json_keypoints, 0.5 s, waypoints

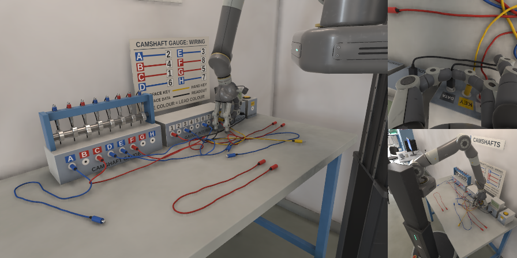R 362 -457 904, -17 -18 -97, 44 86 -24, 0, tips 0 -13 159, 30 94 176, 0 7 161, -30 94 176. Base. Camera 230 698 1255, 25 -91 -33, -97 -25 -4
{"arm": {"points": [382.6, -435.0, 1020.6, 357.5, -465.4, 906.8, 366.3, -448.2, 902.0], "thumb": [0.0, -12.8, 159.2], "index": [30.3, 94.4, 176.3], "middle": [0.0, 7.3, 161.2], "ring": [-30.3, 94.3, 176.4]}, "base": [0.0, 0.0, 0.000]}

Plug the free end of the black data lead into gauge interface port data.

{"arm": {"points": [385.0, -439.6, 1020.5, 359.9, -470.2, 906.8, 368.7, -452.9, 901.9], "thumb": [0.0, -3.8, 153.6], "middle": [0.0, -5.3, 152.8], "ring": [-30.3, 94.6, 176.3]}, "base": [0.1, 0.0, 0.001]}
